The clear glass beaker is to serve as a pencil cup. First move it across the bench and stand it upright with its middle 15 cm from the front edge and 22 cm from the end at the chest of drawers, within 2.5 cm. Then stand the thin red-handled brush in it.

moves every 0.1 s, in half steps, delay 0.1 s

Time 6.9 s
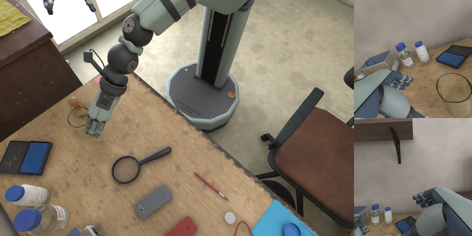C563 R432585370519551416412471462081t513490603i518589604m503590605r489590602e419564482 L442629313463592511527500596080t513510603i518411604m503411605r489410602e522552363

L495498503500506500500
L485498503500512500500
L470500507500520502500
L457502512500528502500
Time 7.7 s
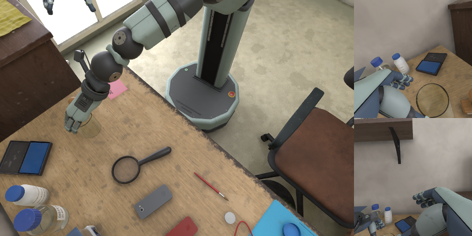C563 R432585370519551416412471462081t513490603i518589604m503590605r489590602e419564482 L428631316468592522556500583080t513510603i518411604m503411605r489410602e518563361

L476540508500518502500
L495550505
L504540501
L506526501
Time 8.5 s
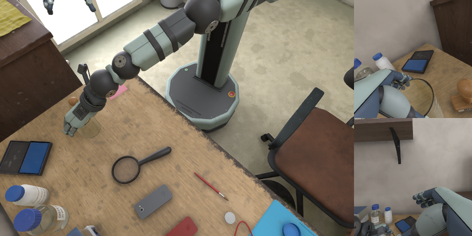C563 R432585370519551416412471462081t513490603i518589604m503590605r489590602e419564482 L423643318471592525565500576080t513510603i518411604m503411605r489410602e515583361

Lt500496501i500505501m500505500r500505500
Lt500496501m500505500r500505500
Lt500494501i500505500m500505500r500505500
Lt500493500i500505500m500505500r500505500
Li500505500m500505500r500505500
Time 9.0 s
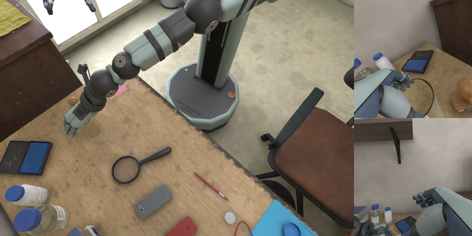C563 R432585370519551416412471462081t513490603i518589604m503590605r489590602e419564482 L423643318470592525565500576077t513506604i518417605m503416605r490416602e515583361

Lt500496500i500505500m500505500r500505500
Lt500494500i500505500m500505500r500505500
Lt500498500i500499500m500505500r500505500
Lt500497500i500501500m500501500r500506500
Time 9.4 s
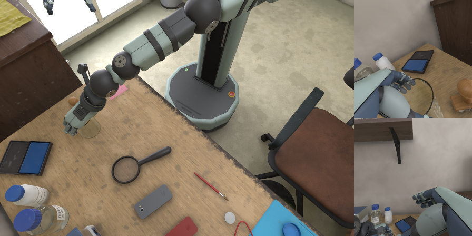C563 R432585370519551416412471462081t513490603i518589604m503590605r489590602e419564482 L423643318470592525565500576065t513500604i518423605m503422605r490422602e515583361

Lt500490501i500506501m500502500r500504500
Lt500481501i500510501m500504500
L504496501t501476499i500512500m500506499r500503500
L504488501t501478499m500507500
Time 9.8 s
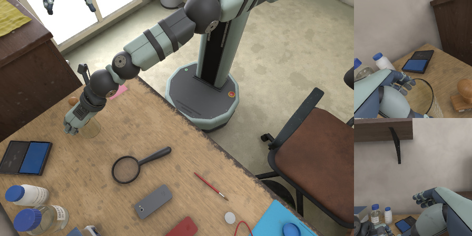C563 R432585370519551416412471462081t513490603i518589604m503590605r489590602e419564482 L423643318470592525565500576063t513499604i518423606m503422605r489426602e515583361

L506478503i499512500
L509464504t500479499
L513454505
L515458507
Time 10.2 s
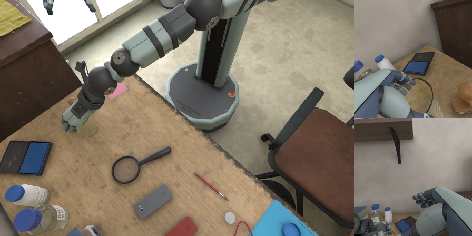C563 R432585370519551416412471462081t513490603i518589604m503590605r489590602e419564482 L423639318470592525565500576062t513498605i518423605m503422605r489426602e515579360

L513472507
L507486503
hold
hold
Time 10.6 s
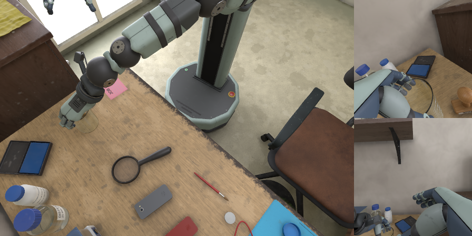C563 R432585370519551416412471462081t513490603i518589604m503590605r489590602e419564482 L425633319470592525565500576062t513498605i518423605m503422605r489426602e517571360

hold
hold
hold
L507496503
hold
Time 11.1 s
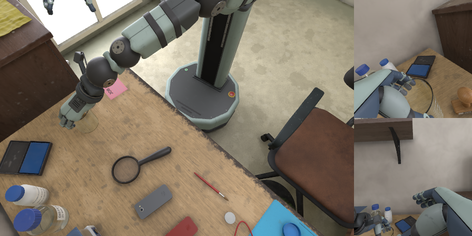C563 R432585370519551416412471462081t513490603i518589604m503590605r489590602e419564482 L425633319470592525565500576062t513498605i518423605m503422605r489426602e517571360

L506494501
L506496501
Lt499479499
hold
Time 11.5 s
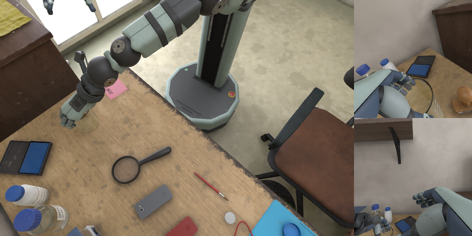C563 R432585370519551416412471462081t513490603i518589604m503590605r489590602e419564482 L425632319470592525565500576062t513498605i518423605m503422605r489426602e517569360

L508498501
L515496507500496500500
L528494513500488500500
L545494523500480500500
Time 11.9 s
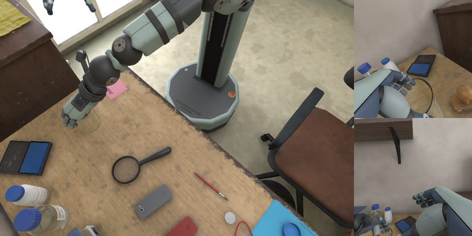C563 R432585370519551416412471462081t513490603i518589604m503590605r489590602e419564482 L427632320470592524563500578062t513498605i518423605m503422605r489426602e518567360

L562494530500474500500
L575496534500468500500e528430511
L578502537502468500500e529442508
L572518538502472500500e519462510
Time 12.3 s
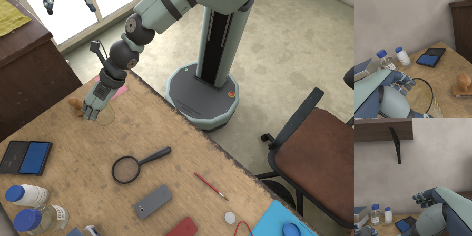C563 R432585370519551416412471462081t513490603i518589604m503590605r489590602e419564482 L440632326465592517545501589062t513498605i518423605m503422605r489426602e523551363

L560532530500480498500
L539544520500490498500
L519542510e497524483
L507532503e500526478
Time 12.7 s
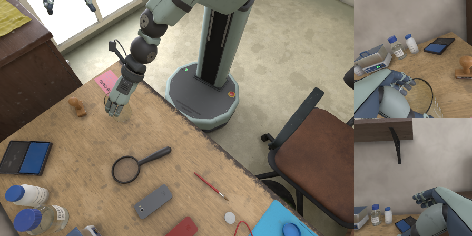C563 R432585370519551416412471462081t513490603i518589604m503590605r489590602e419564482 L451639331463592513534500594062t513498605i518423605m503422605r489426602e525546364

L504516501e501518484
L504504501
hold
hold
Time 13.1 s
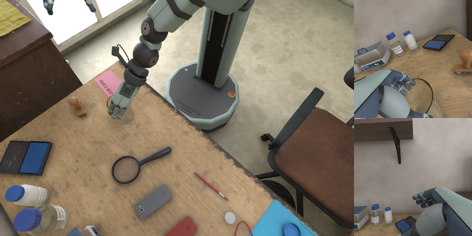C563 R432585370519551416412471462081t513490603i518589604m503590605r489590602e419564482 L451643331463592513534500594062t513498605i518423605m503422605r489426602e525550361

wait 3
L502500500
hold
hold
L502498500t499482499i499510500m501506499r501503500
Lt500493500i500504500m500502500r500501500
L502496500t501500500i500499500m500499500r500499500
Lt501500500
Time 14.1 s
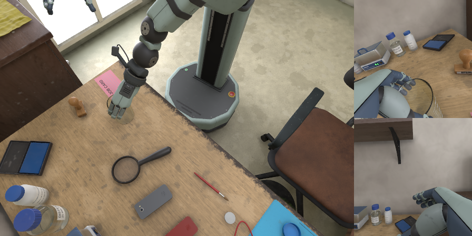C563 R432585370519551416412471462081t513490603i518589604m503590605r489590602e419564482 L451643331463592513534500594063t512499604i518423605m503422605r489426602e525550361

Li500499500m500499500r500499500
L502496500t499500500i500499500m500499500r500499500
L502488500t500502500i500498500m500498500r500497500
L502478500t500506500i500494500m500494500r500493500
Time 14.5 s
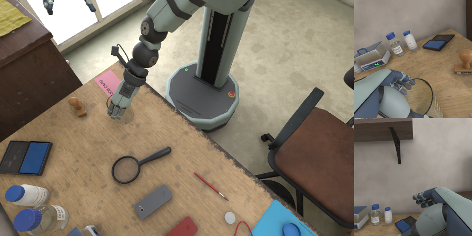C563 R432585370519551416412471462081t513490603i518589604m503590605r489590602e419564482 L451643331463592513534500594066t513500604i518421605m503421605r489424602e525550361

L504464501t500509499i500494500m500491500r500491500
L506452499t500508499i500494500m500492500r500491500
L511446494i500495499r500494500
L516450489r500495500
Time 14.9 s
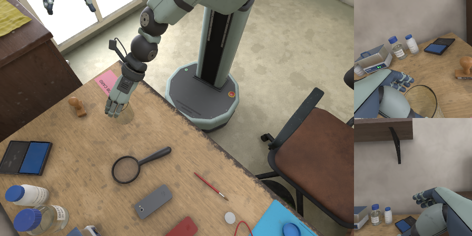C563 R432585370519551416412471462081t513490603i518589604m503590605r489590602e419564482 L451635331463592513534500594080t513509603i518414605m503412605r489415602e528545362

L516464491
L512478492
L507490495
L504496499
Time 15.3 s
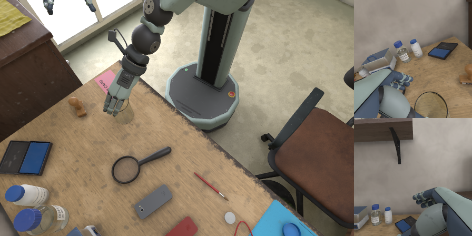C563 R432585370519551416412471462081t513490603i518589604m503590605r489590602e419564482 L453628329463592513534500594080t513511603i518410604m503410605r489410602e532540362

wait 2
Lm500501500
Li498500500m500512500r500507501
Li496500500m500535490r501533497
Li496501500m501546470r502553475
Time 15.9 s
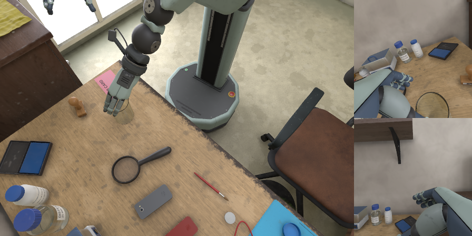C563 R432585370519551416412471462081t513490603i518589604m503590605r489590602e419564482 L454627329463592513534500594080t513511603i518410604m503414605r489412603e533539362

Li497501500m502536460r502544458
Li498500500m501517470r502521463
Lr501504480
Lm501501495
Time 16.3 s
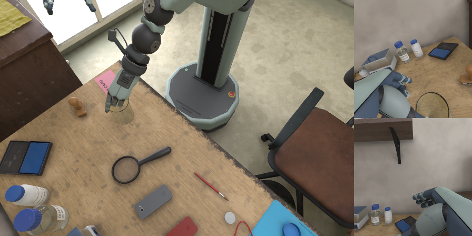C563 R432585370519551416412471462081t513490603i518589604m503590605r489590602e419564482 L454627329463592513534500594061t513511603i513411604m505462567r491466565e532539362

Lr500500495
L507500497t500497501i500503501m500500499
L514500490498502500500t500493501i500507501
L528502479497504495500t500491499i500509498
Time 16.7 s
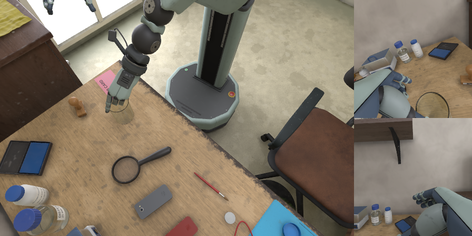C563 R432585370519551416412471462081t513490603i518589604m503590605r489590602e419564482 L454627329463592513534500594060t513510603i513412604m505463562r492467556e533539362

L545506466497506493500t500490494i500510493
L562508453496506491500t500490489i500509490
L574508441494508491500t500490488i500509489
L584510434492510488500t500490492i500509493
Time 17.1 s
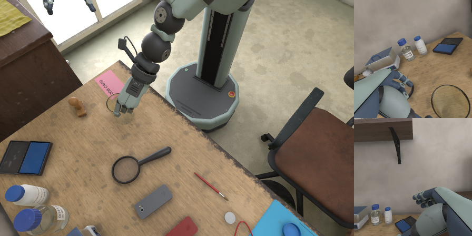C563 R432585370519551416412471462081t513490603i518589604m503590605r489590602e419564482 L463629321468594512538501593039t513497599i513426598m505463562r492467556e538538359

L586512433492510488500t501490496i501509497
L584514434494510489500t501490498i501510499
L584512434494510489500t501490499i501505500
L584512434492510486500i501505500
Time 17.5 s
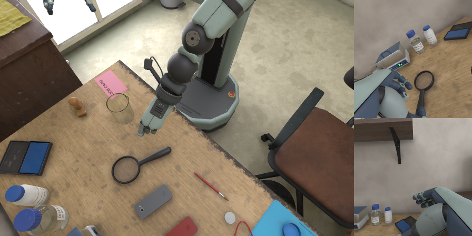C563 R432585370519551416412471462081t513490603i518589604m503590605r489590602e419564482 L479631308476597509544502590023t513486591i513436592m505463562r492467556e548538352

L584512432492510486500t500499500i500502499
L584512434492510488500t500498499i501509497m500500498r500499498
L584512434492508488500t500504500i500502500m501500500r500499500
L581516436494508489500t500501500m500500501
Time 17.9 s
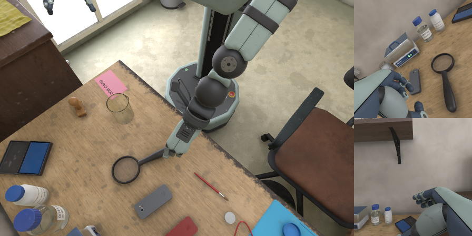C563 R432585370519551416412471462081t513490603i518589604m503590605r489590602e419564482 L499635291487599505552502586012t514478590i514444590m505464562r492466555e556540347

L582520434492510488500t500499500i500500501m500500501r500500501
L581526436492510486500t501490497i502509496m500500498r500500498
L579532439492510486500t500499500i500500501m500499500r500501500
L571538446494510489500t500500501m500500501
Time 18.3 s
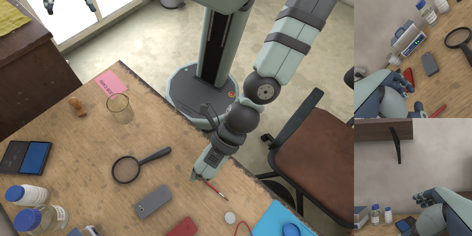C563 R432585370519551416412471462081t513490603i518589604m503590605r489590602e419564482 L517639277497600501558501581008t514477589i515447590m505464562r492466555e563545341

L559540454494508491500i499495502r500500501
L543534467495506493500t500501501
L526522480497504495500
L514510490
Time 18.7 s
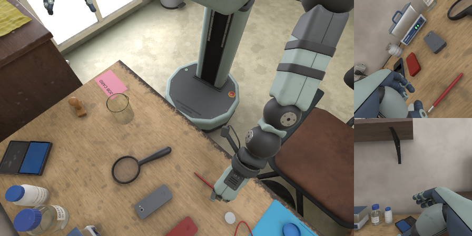C563 R432585370519551416412471462081t513490603i518589604m503590605r489590602e419564482 L530648266504600497563500578010t514477590i515445592m505464563r492466555e566554336

hold
L502500502
hold
hold
hold
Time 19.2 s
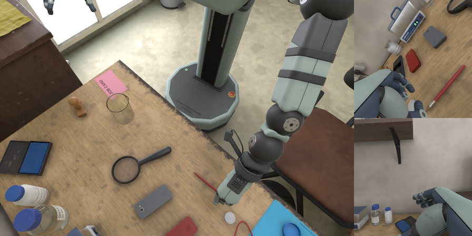C563 R432585370519551416412471462081t513490603i518589604m503590605r489590602e419564482 L532649265505600496564500577010t514477591i515444592m505464563r492466556e566556335

hold
L500498502
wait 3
L502506500
L504516501
L504534499
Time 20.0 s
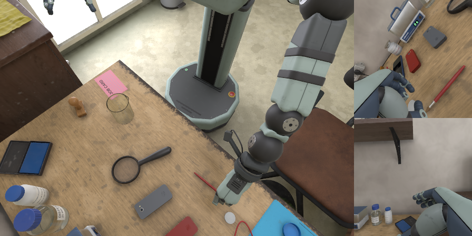C563 R432585370519551416412471462081t513490603i518589604m503590605r489590602e419564482 L532650265505600496564500577010t514477591i515444592m505464563r492466556e566556335

L505548497
L507548495
L505542497
L502530500
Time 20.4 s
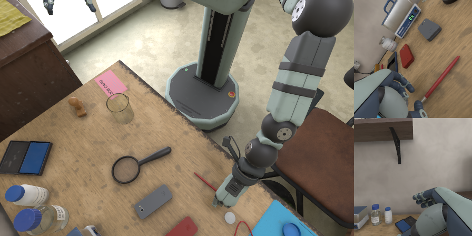C563 R432585370519551416412471462081t513490603i518589604m503590605r489590602e419564482 L532659264505600496564500577010t514477591i515444592m505464563r492466556e565564333

L502518502
hold
L502502502
hold
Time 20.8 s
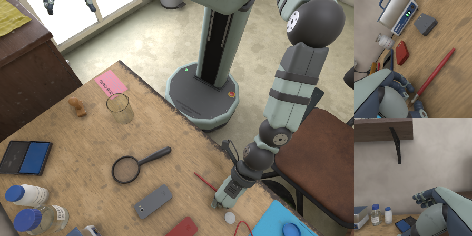C563 R432585370519551416412471462081t513490603i518589604m503590605r489590602e419564482 L533664263505600496564500577010t514477591i515444591m505464563r492466556e565568332

hold
L502500502
Lt501498500i500501501
Lt500495500i500504501
hold
L502500502i501505500
Li501505500
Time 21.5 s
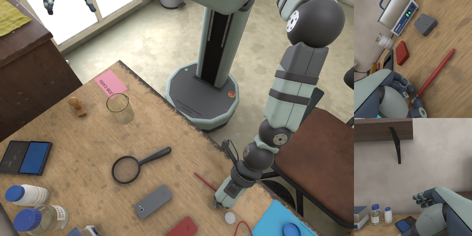C563 R432585370519551416412471462081t513490603i518589604m503590605r489590602e419564482 L532664263505600496564500577005t514473591i515447592m505464563r492466556e565568332

Lt500499500i500505500
Lt500499500i500505500
Lt500497500i500504500
Lt500496500i500504500
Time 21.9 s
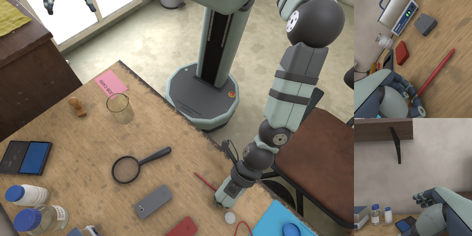C563 R432585370519551416412471462081t513490603i518589604m503590605r489590602e419564482 L532664263505600496564500577000t514471591i516453591m505464563r492466556e565568332

Lt500500499i500500501
Lt500499499i500502499m500500499r500500499
Lt501497498i501503498m500500497r500500497
hold
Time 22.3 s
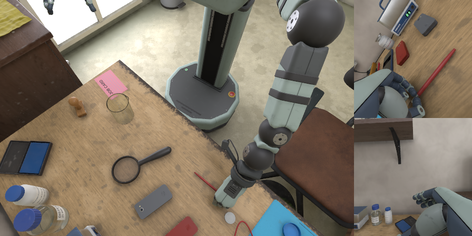C563 R432585370519551416412471462081t513490603i518589604m503590605r489590602e419564482 L533664263505600496564500577000t514471591i516455592m505464563r492466556e565567332

L502490500t501496498i501504498m500500497r500500498
L502480500m500500497r500500498
L502464502r500500498
L500452502t500496498i500504498m500500497r500500498
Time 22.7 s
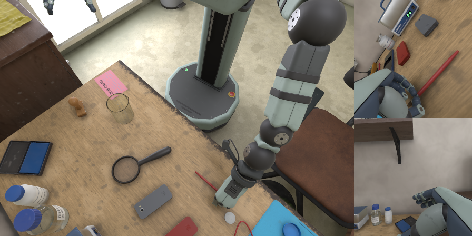C563 R432585370519551416412471462081t513490603i518589604m503590605r489590602e419564482 L533662263505600496564500577000t515470590i516455591m505464558r492466552e565566332

L500456502r500500498
L502470502
L502486500m500500498r500499498
hold
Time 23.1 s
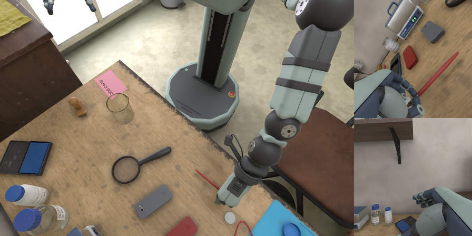C563 R432585370519551416412471462081t513490603i518589604m503590605r489590602e419564482 L533654264505600496564500577000t514469590i516455591m505464556r492466550e566560334

hold
L500498502t501496499m500499499r500499499
hold
L495492507496502499500
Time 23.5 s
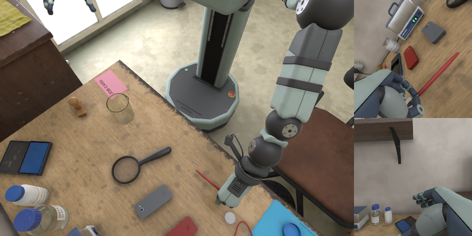C563 R432585370519551416412471462081t513490603i518589604m503590605r489590602e419564482 L533653263505600496564500577000t515469590i516455591m505463554r492464548e566560334

L485486514492506499500
L471476525487510495500i501505497m500500499r500499499
L457468535481514494500
L445460543477518494500e469458527
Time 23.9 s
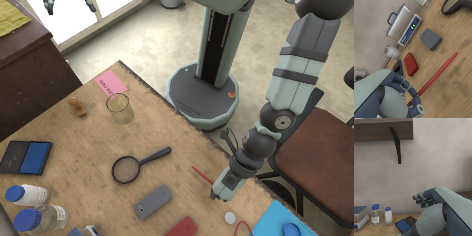C563 R432585370519551416412471462081t513490603i518589604m503590605r489590602e419564482 L528650267507599488568504573000t515469590i516455591m506463553r492464547e564556336

L441456546475518491500e463456532
L436454549473520491500
L436454549471520492500
L438454549471520492500
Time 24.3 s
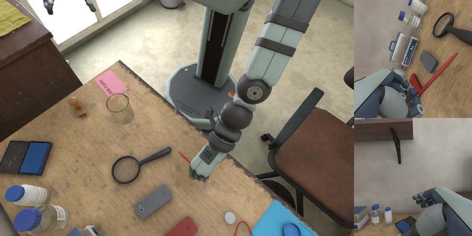C563 R432585370519551416412471462081t513490603i518589604m503590605r489590602e419564482 L515640276510594467578513561000t515469590i516455591m506463552r492463547e556545343

L438454549473520491500
L438456547473520491500
L440456548473520493500
L440456548473522493500
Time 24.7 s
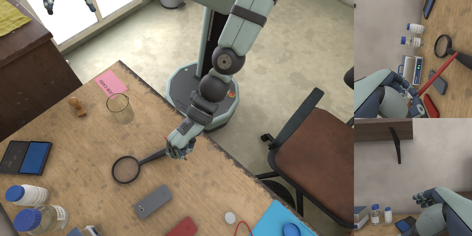C563 R432585370519551416412471462081t513490603i518589604m503590605r489590602e419564482 L501630286509584447587519544000t515469590i516455591m506463552r492463547e546538353

L440456548473520491500
L438458547473520491500
L441462546473520493500e465492546
L441464546471520492500e480496531
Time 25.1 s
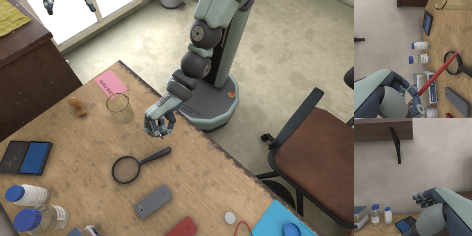C563 R432585370519551416412471462081t513490603i518589604m503590605r489590602e419564482 L489622294505573431594520528000t515469590i516455591m506463552r492463547e537534365

L442468546473520493500e492498513
L443470544473520493500e495500503
L443474544473520493500e494506499
L442480546471520491500e491512494
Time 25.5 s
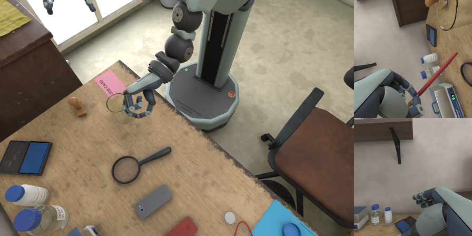C563 R432585370519551416412471462081t513490603i518589604m503590605r489590602e419564482 L475614304497556417598519509000t515469590i516455591m506463552r492463547e534533370

L442482546471520491500e489516492
L441486544473520493500e486520489
L443490544473520493500e484524489
L445494543475520493500e484524487
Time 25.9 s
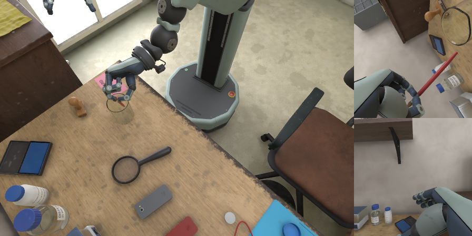C563 R432585370519551416412471462081t513490603i518589604m503590605r489590602e419564482 L459609315485536408599511488000t515469590i516455591m506463552r492463547e532535368

L452496538477518494500e484524487
L467498526482512497500e487520492
L481500517490508498500e491514494
L492498509496504499500e496506497
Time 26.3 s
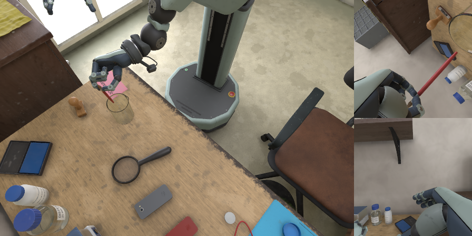C563 R432585370519551416412471462081t513490603i518589604m503590605r489590602e419564482 L449608322476522406597504476000t515469590i516455591m506463552r492463547e529540366

L501498504498502500500
hold
hold
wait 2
L504498499
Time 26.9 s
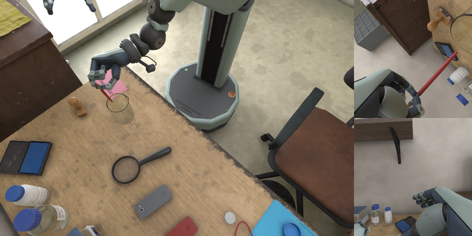C563 R432585370519551416412471462081t513490603i518589604m503590605r489590602e419564482 L448608322474521406597503474000t515469590i516455591m506463552r492463547e528541366

Lt500497499i501506496
L504500499
hold
L504498501
